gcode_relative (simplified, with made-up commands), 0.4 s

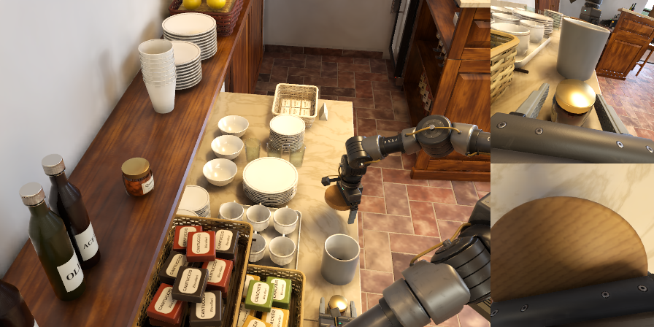R 618 -70 45, 1 0 -100, 91 -42 1, 108. L 358 228 37, 68 -68 -28, -71 -71 0, 76. Camera -124 919 1255, 62 -45 -64, -59 -80 0

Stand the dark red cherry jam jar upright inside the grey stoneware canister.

T1 G91 G1 X0.0 Y0.0 Z0.0 A0.0 B0.0 C0.0 S98.0
T2 G91 G1 X0.6 Y-0.1 Z1.2 A5.0 B5.1 C0.2 S76.3
